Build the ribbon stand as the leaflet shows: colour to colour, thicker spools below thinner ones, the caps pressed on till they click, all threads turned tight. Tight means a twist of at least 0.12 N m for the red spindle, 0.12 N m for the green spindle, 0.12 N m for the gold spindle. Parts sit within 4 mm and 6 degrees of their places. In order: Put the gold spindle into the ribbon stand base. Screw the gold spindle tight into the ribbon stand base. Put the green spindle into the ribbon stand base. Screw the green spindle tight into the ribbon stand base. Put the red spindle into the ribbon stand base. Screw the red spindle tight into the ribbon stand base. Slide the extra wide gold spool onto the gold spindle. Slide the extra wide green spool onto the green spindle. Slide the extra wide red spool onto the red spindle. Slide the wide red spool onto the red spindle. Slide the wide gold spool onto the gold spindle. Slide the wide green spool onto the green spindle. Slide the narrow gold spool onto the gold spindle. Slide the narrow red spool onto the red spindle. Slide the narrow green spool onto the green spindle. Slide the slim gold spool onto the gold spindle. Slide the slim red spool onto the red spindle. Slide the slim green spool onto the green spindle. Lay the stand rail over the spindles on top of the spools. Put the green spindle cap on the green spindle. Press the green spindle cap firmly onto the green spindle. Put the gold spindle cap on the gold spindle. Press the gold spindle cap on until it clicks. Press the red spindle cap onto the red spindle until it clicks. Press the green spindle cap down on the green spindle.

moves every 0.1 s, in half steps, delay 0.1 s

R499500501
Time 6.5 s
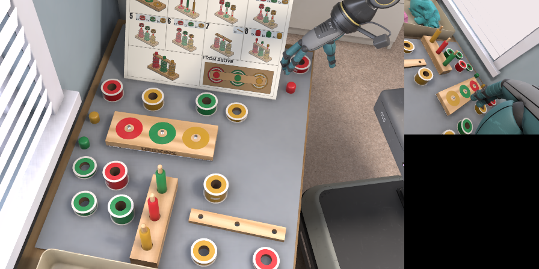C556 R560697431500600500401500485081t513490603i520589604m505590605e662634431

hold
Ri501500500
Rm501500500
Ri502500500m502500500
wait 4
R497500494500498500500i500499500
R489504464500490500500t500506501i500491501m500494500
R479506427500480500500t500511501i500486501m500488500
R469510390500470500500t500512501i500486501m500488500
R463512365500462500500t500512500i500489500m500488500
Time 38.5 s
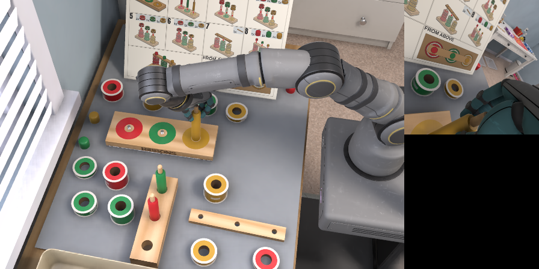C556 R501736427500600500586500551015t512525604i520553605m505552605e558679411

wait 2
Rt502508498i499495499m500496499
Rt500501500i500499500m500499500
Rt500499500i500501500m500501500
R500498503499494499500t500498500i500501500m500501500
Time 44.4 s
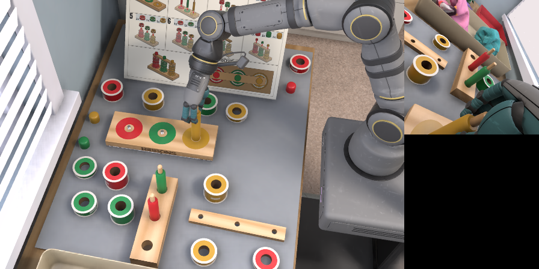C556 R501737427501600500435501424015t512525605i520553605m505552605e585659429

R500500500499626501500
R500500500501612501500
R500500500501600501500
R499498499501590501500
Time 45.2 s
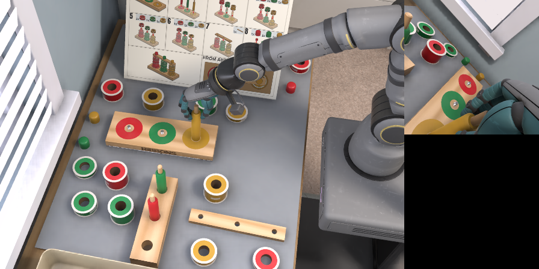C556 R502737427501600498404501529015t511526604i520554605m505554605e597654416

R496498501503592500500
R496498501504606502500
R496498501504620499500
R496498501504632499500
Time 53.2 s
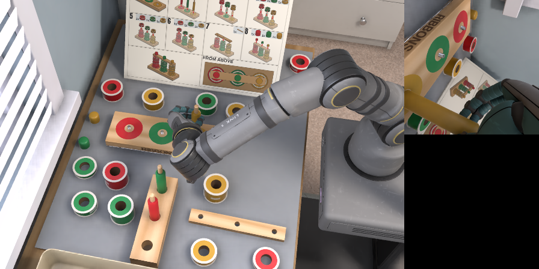C556 R500738426551552568420500560015t511524605i521551605m506551604e564674401

hold
R500500500501504499500t503516495i498494498m499495498e491506505
Rt499500500i500500501m500499500
Rt500499500i500501500m500501500
R501498499501500499500t500499500i500501500m500502500
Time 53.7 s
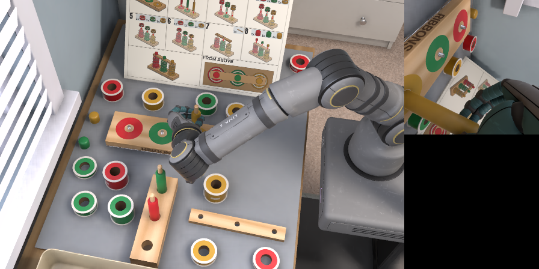C556 R500738426552552568421500561018t510522605i521552605m506552604e563674402

R503500497501486499500t501499499i500502499
R506500497501470499500t501498500i500502500m500502500
R506500497500458500500t501494499i500507500m500508500
R506498497499454499500t501496500i499508500m500510501
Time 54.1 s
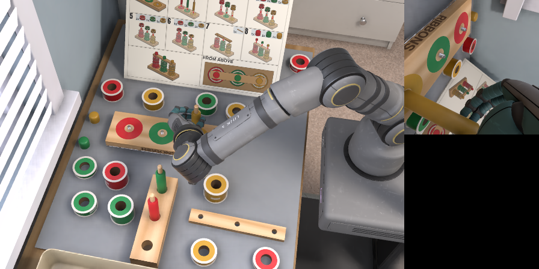C556 R501738426546551573415500553022t511520604i521555605m506554604e567671402

R504500499499466499500t501498500i499505500m499507501
Rt501500500m499501501
R501500501t501501500
hold
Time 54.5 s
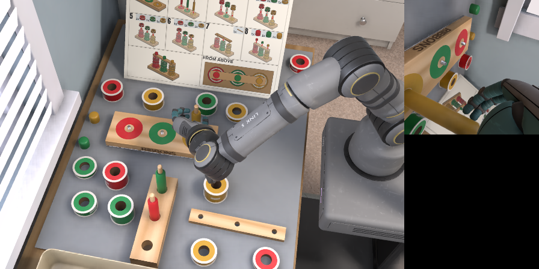C556 R501738426532551580407500537032t512517604i520561605m505562605e571667403

hold
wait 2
R500498500499500501500t500504500i500496500m500495500
R500498500497498503500
Rt500504500m500495500
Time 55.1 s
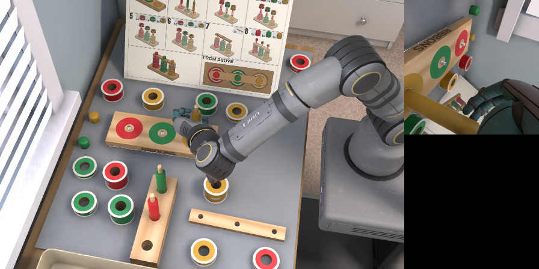C556 R501738426532551580407500537025t512520604i520558605m505557605e571667404

Rt500504500i500496500m500495500
Rt500504500i500496500m500495500
Rt500504500m500495500
Rt500499500i500496500m500500499
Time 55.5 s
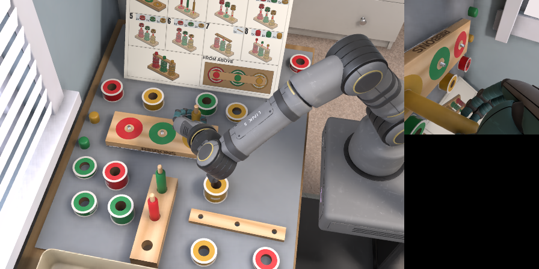C556 R501737426531552580407500536019t512523605i521554605m505554606e572666404

Rt501509498i499496499m500495498
Rt502520493i498491497m499490495
R499500501500502500500t504529488i497487495m499485493
R497498503500516500500t503527488
R494498503500530500500t503527488i498487495m500485493
R493498504500542500500
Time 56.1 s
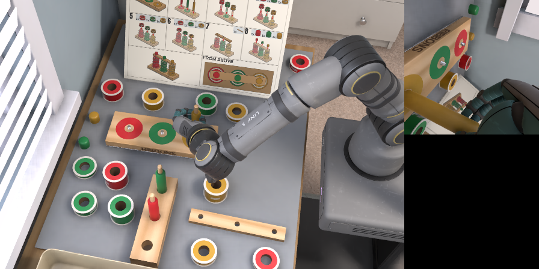C556 R501738426536552577410500543015t512525604i519553605m505552605e570668403

R493498504500546500500
R494498505500548500500t504528488m498487494
R496498504500546500500
R497498503500534500500t506530487i499490497
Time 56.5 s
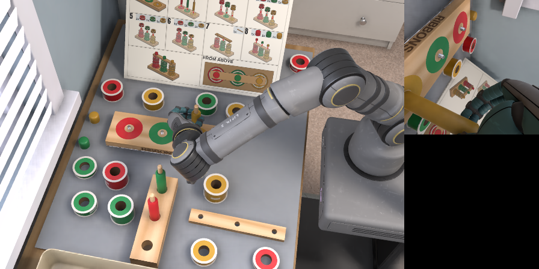C556 R500738426553552567422500562015t511524604i519551604m506552604e564673402

R500498503501520499500
hold
hold
hold
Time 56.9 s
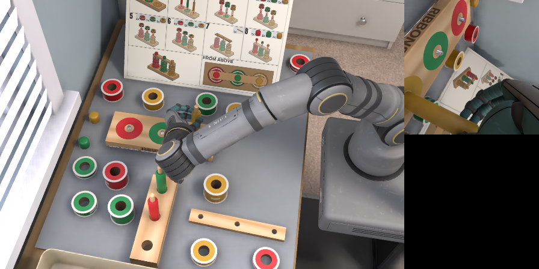C556 R500738426560552561429500571015t511524604i520551604m505552605e560678401

hold
Rt503516495i499495498m500493497
R503500503t500499500i500499500m500499500
Ri500501500m500501500
R503498503t500498500i500502500m500501500
Rt500499500i500502500m500502500
R501496501t500498500i500503500m500502500
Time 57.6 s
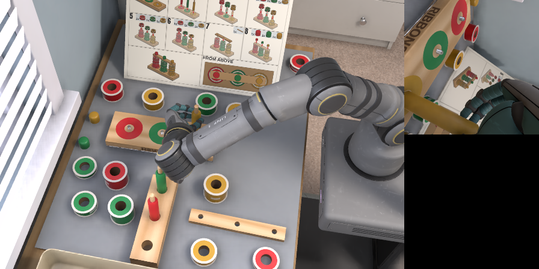C556 R500737426561552560430500571020t511522605i521553604m505554605e560679401

R501482501t501492500i500510501m500509500
R501464501t501488500i500518501m500514500
R501438501t502489500i499515501m500513500
R499422499497498503500i499508500
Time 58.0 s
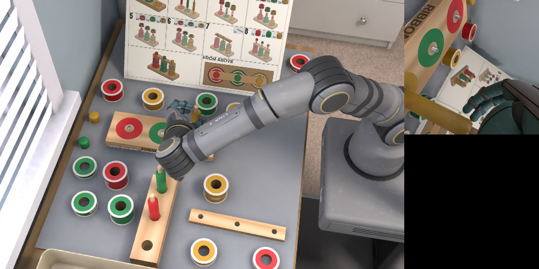C556 R500733426561552560430500571043t512512605i521568606m505566605e561677402

R491418481484492515500
R482426460469484528500
R471444439459478538500
R465462426453476541500
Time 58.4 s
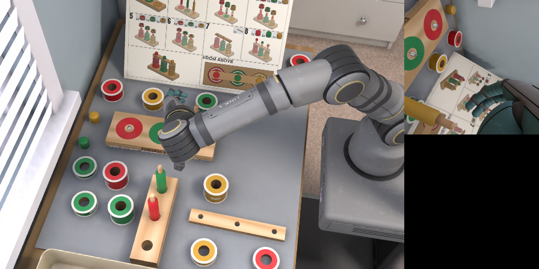C556 R498721420549566556425500566048t513509605i520570605m505570605e568670403

R461480419449474539500
R460490418447474537500
R461500419446474536500
R461506419445474535500
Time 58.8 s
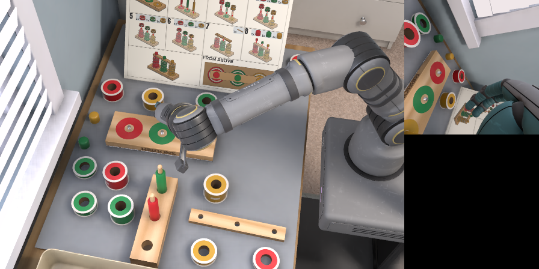C556 R490719406525589539416500554049t513509605i520570605m505570605e574664405

R461518422443474533500
R463526428444474530500
R471536445449478525500
R480540464458482520500
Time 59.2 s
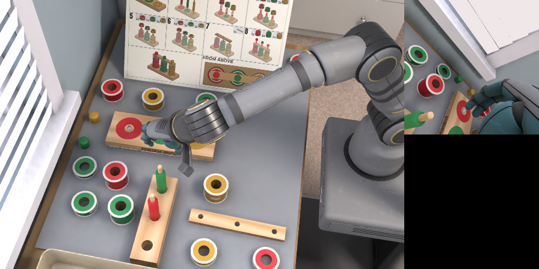C556 R484723393505599512409500541049t513509605i520570605m505570605e578662408

R489532483473490512500
hold
hold
hold
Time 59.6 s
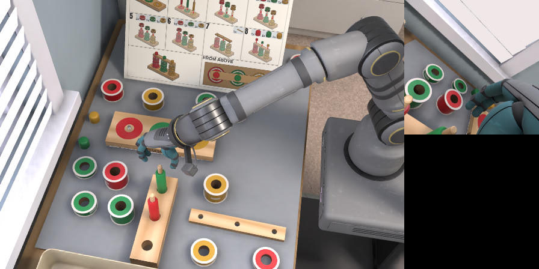C556 R482727390500600500407500537049t513509605i520570605m505570605e579661409

hold
R501522501499498501500t500506500i500494500m500495500
R501546501t500512500i500489500m500489500
R501564501t500512500i500488500m500488500
R499566501t500511500i500488500m500488500
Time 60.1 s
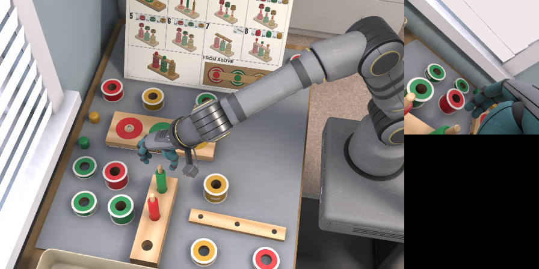C556 R482732390499600500407500536035t513515605i520563605m505563605e578661409

R499556501t500508500
R500542503t500504499i500498499m500499499
R501528501t500501500i500498500m500499500
R501516501t500501499
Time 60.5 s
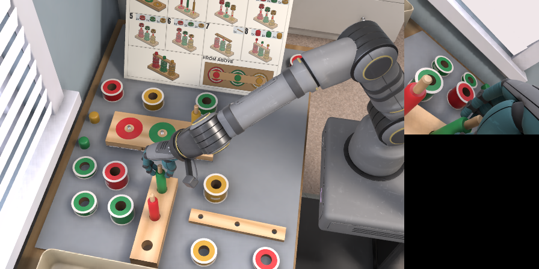C556 R482741390499600500407500536019t513524604i520555605m505555605e576663408

R501508501t500506499i500496500m500496500
Rt501511497i499494498m500494498
Rt501513497i499493498m500494498
R499500501i499493498m500494498
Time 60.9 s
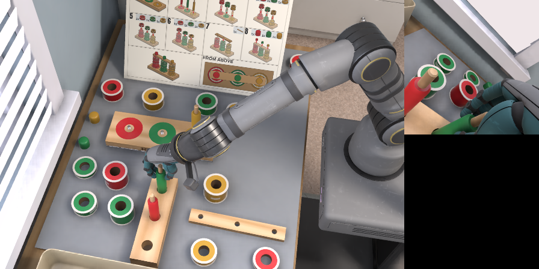C556 R482742390499600500407500536015t513525604i520553605m505553605e575663408

Rt501512496
Rm500494498
hold
R500498503
R501486501
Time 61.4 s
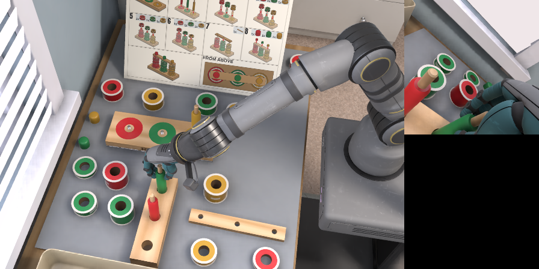C556 R482742390499600500407500536015t513526604i520553605m505553605e575663408

R501468501
R500448500
R501434504
R510426523
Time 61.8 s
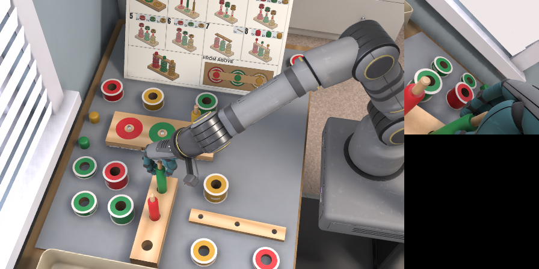C556 R482737390499600500407500536015t513526604i520553605m505553605e577662408

R525428548500502500500
R541446577499512499500
R550472593499526499500
R547516584501534499500
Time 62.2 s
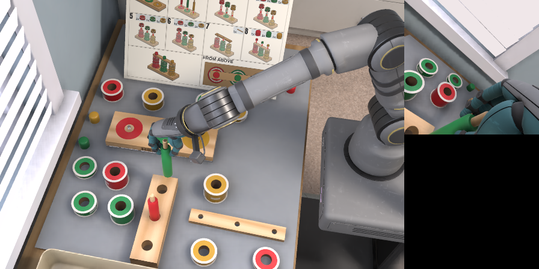C556 R487726398499600499408500539015t513526604i520553605m505553605e583659411

R536552562501538499500
R520568536501534499500
R508562517500526500500
R503540506500516500500
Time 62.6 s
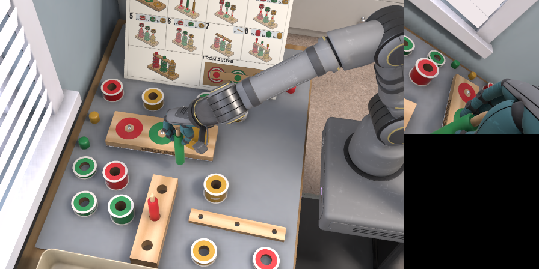C556 R492735408500600500419500558015t513526604i520553605m505553605e586658412

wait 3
R500500503
hold
R500496503
R499482501e498486507
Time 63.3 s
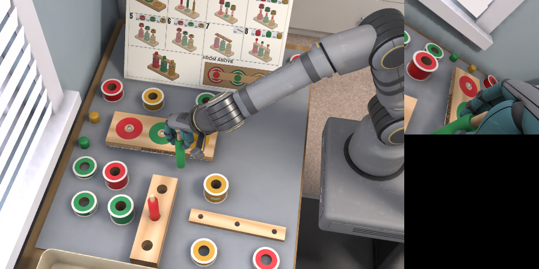C556 R492738408500600500421500561015t513526604i520553605m505553605e585658411

R499464501e498468507
R499446501e500452506
R501436501e503444503
R501438501e503444500
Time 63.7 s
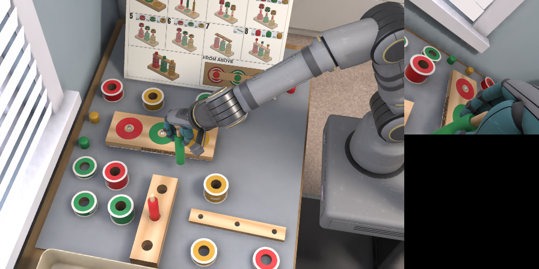C556 R492731408500600500420500561015t513526604i520553605m505553605e585652412

R501440501e503444500
R500444500e500446500
R499446501e499446499
R499456501e494448500
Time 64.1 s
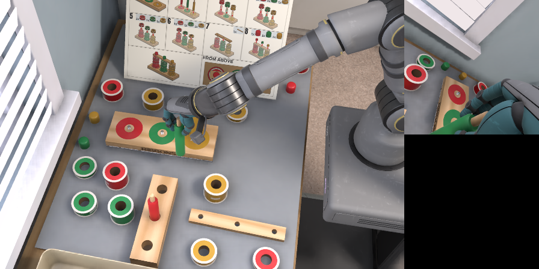C556 R492721408500600500420500561015t513526604i520553605m505553605e585642412

Re494462500
hold
hold
hold
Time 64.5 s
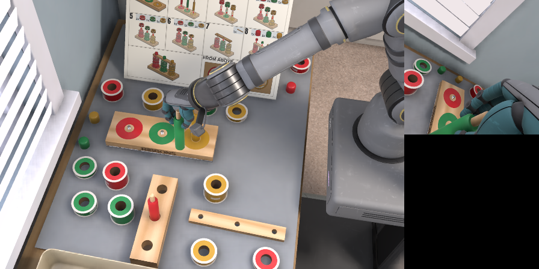C556 R492717408500600500420500561015t513526604i520553605m505553605e584638412

hold
B504500500
B515500500
B531499500
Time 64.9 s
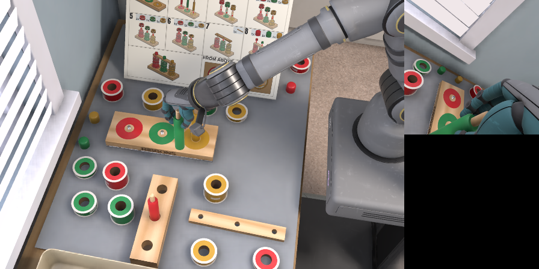C556 R491717408499600500420500561015t513526604i520553605m505553605e582638413

B543499500
B546499500
B540499500
B525499500
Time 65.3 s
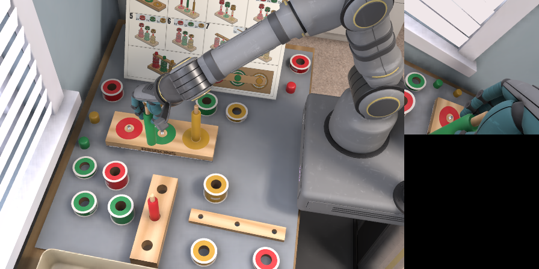C556 R472718412500600500420500561015t513526604i520553605m505553605e564638416

hold
R508494500
hold
hold
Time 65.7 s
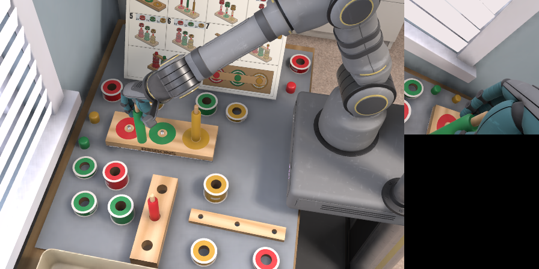C556 R471717412500600500420500561015t513526604i520553605m505553605e562638416

hold
hold
R518512535
R537528567
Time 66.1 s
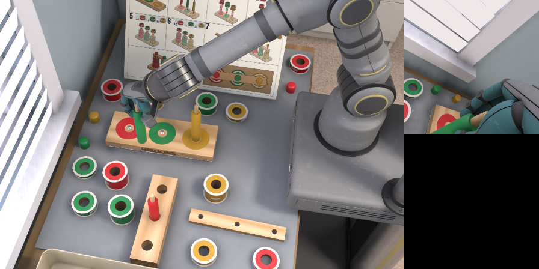C556 R471718413500600500420500561015t513526604i520553605m505553605e563638417

R551548591
R554562594t502511497i499493497m500493497
R542568573
R528562545
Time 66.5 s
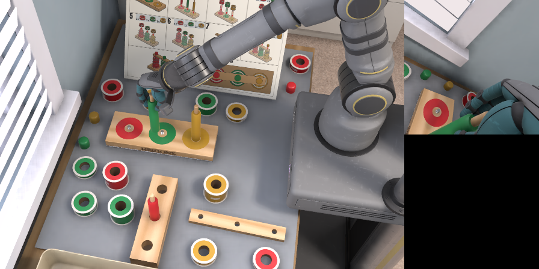C556 R478725426499600500420500561015t513525604i520552605m506553605e566636418

R513542520501500499500
R505522509
hold
hold
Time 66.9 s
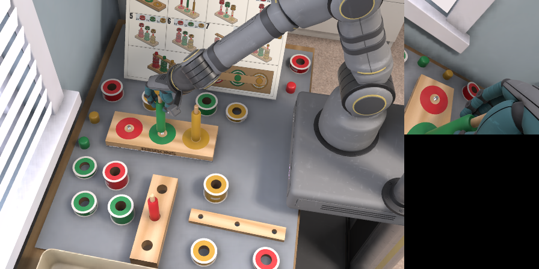C556 R481732430500600500420500561015t514525604i520552604m506552605e565637419

hold
hold
hold
R497498500
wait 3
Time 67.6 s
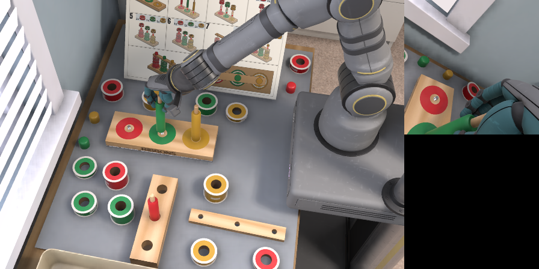C556 R480732430500600500421500561015t514525604i520552604m506552605e565637419

R500504500500500497500
R499510501502500493500
R499514501
R499514501
R500516500
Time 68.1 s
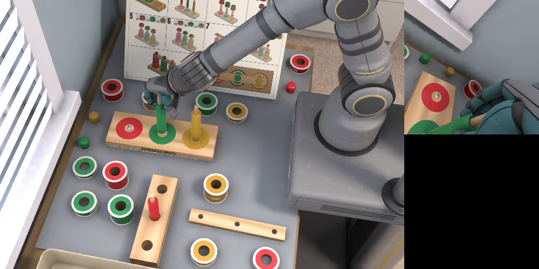C556 R480734430503600501421502561015t514525604i520552604m506552605e563638419

R500516500
R499512501
hold
hold
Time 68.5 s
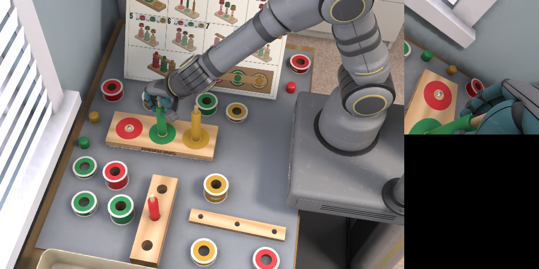C556 R480736430503600501421502561015t514525604i520552604m506552605e561638419

hold
R499502501500530500500
R499502501500564500500
R500502503500600500500
R500502503500622500500t501513497i499495499m499495498
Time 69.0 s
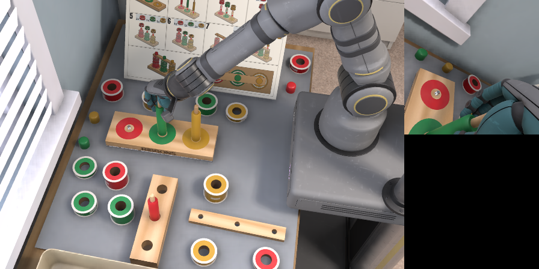C556 R480736430503600500434502575015t513525604i520552604m506552604e558640417

R500502503500634500500
R501502501501640499500
R501502501500640497500
R501502501500640497500
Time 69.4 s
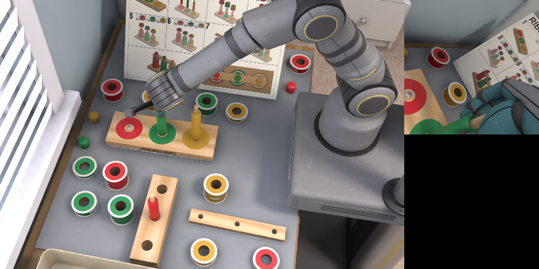C556 R480736430502600498504502600015t512525605i520551605m505552604e545649414

R501502501499640499500e426578511
R501502501500638500500
R503502500500628500500
R503502500500610497500
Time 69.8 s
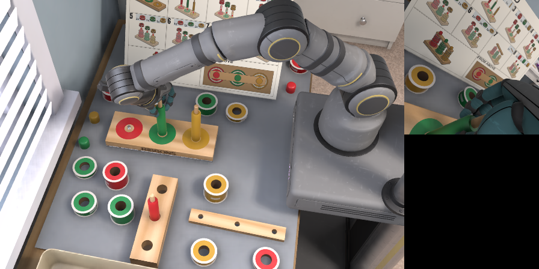C556 R480736430500600497574503567015t512525604i520552605m505552605e534661416

R501502501499574499500
hold
hold
hold
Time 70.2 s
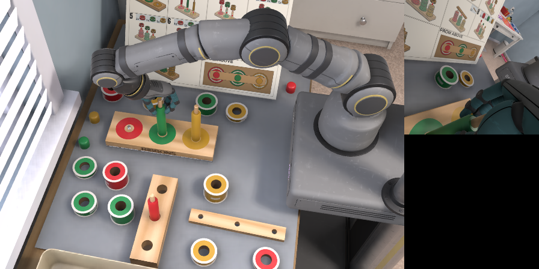C556 R480736430499600497594502533015t512525605i520552605m505552605e531665418

hold
R500500500503502497500t502510497i499496499m500496498
R500500500507502496500t501503499i500499499m500499499
Rt500499500i500501500m500501500
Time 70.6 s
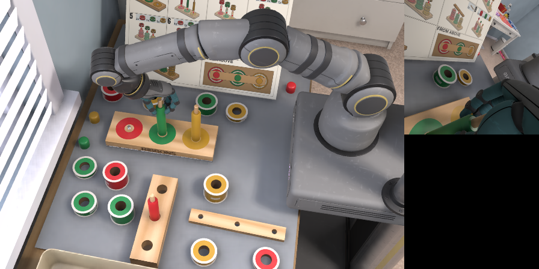C556 R480736430499600497595501532015t512525604i520552605m505553604e531665418

R500502500504496499500t500499500i500501500m500501500
R500502500501472499500t500498500i500502500m500502500
R500502500500442500500t500498500i500502500m500502500
R500500500500412500500t500494500i500506500m500506500
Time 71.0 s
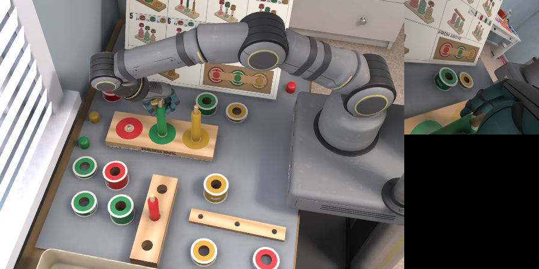C556 R480736430501600500590499543020t512523605i521554605m505555605e532665416

R501498501499390501500e548434481
R501498501500378500500t500496500
R501498501500374500500i499502501m500502501
R500498500500372500500
